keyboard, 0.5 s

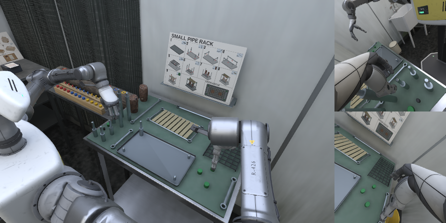R 216 540 464, 0 100 0, 61 0 79, 104, tips 9 -10 133, 25 112 135, 7 113 135, -11 113 131. L -266 611 764, 0 100 0, -70 0 71, 33, tips 15 -26 134, 26 -75 135, 6 -76 135, -11 -43 71. Base. Camera 745, 3 60 80, 100 -4 0

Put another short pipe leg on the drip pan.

L> a4 f53 s5 x1
